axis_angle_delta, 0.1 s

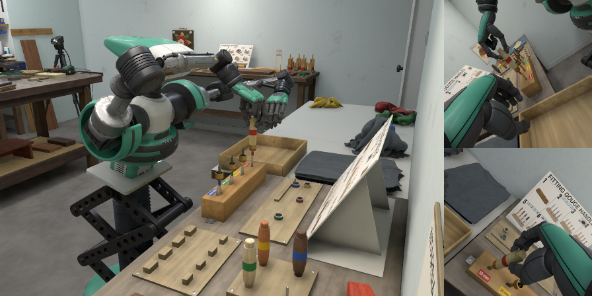R 448 69 211, 1 0 -100, 98 17 1, 14, tips 15 32 124, 23 62 125, 6 61 125, -10 43 56, -22 42 51. L 427 291 150, 3 -34 -94, -8 94 -34, 34, tips 15 -22 125, 21 -71 125, 4 -71 126, -12 -72 122, -27 -74 109. Base. Camera 901 -1038 524, -43 84 -32, 89 45 0

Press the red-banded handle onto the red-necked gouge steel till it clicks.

right position: 0.0 0.0 -0.1; rotation: 0.29 0.95 0.09 0.1; gripper: 0.0; thumb: 0.3 2.5 -1.0; index: -0.2 -1.4 -0.5; middle: -0.1 -1.2 -0.6; ring: 0.0 -0.1 0.1; little: 0.0 0.0 0.0
left position: 0.0 0.0 0.0; gripper: 3.4; thumb: 0.0 0.0 0.0; index: 0.0 0.0 0.0; middle: 0.0 0.0 0.0; little: 0.0 0.0 0.0
base: 0.0 0.0 0.0
